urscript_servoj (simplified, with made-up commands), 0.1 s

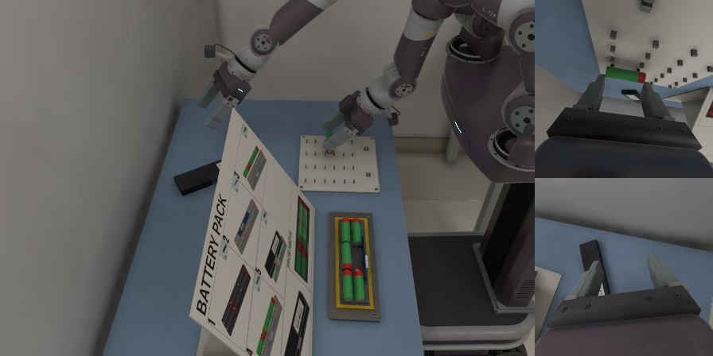R joints -12 61 -5 69 25 12 150, 726 -26 116, 65 23 -73, 34 -94 0, 78. L joints -40 15 45 107 46 -33 -13, 431 -6 51, 67 -5 -74, 6 100 0, 64. Torso joints 651. Camera 543 1000 896, 3 -71 -70, -100 -1 -4
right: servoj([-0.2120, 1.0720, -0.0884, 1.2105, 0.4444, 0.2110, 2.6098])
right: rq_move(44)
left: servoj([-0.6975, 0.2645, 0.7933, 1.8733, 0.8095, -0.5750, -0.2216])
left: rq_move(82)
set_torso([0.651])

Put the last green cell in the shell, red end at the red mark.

right: servoj([-0.2126, 1.0715, -0.0883, 1.2114, 0.4431, 0.2101, 2.6111])
left: servoj([-0.6186, 0.1384, 0.7947, 1.9743, 0.7167, -0.5473, -0.2473])
left: rq_move(107)
